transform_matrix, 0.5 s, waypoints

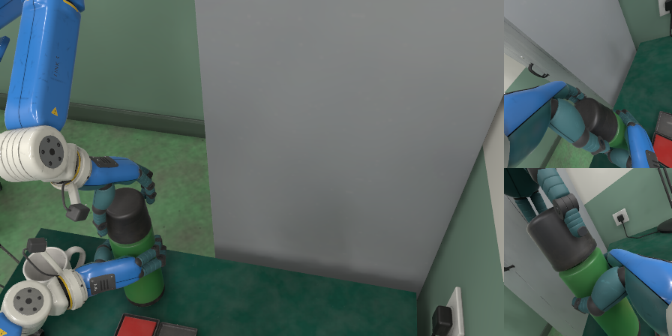R 444 -43 136, 17 94 -31, 98 -18 0, 50, tips 17 17 123, 21 82 124, 4 83 125. L 444 -64 240, 0 0 -100, -65 -76 0, 80, tips 15 1 125, 21 -94 125, 4 -94 126. Camera 659 -627 909, -1 71 -71, 100 2 0
right matrix: 0.053 0.984 0.173 0.444 0.302 -0.181 0.936 -0.043 0.952 0.002 -0.307 0.136; gripper: 0.050; thumb: 0.017 0.017 0.123; index: 0.021 0.082 0.124; middle: 0.004 0.083 0.125
left matrix: 0.763 -0.646 -0.004 0.444 -0.646 -0.763 -0.003 -0.064 -0.001 0.004 -1.000 0.240; gripper: 0.080; thumb: 0.015 0.001 0.125; index: 0.021 -0.094 0.125; middle: 0.004 -0.094 0.126

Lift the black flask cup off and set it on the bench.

right matrix: 0.054 0.984 0.173 0.444 0.308 -0.181 0.934 -0.043 0.950 0.003 -0.313 0.136; gripper: 0.035; thumb: 0.022 0.066 0.103; index: 0.021 0.053 0.119; middle: 0.004 0.061 0.118
left matrix: -0.269 -0.963 -0.004 0.443 -0.963 0.269 0.004 -0.064 -0.002 0.005 -1.000 0.240; gripper: 0.079; index: 0.022 -0.094 0.125
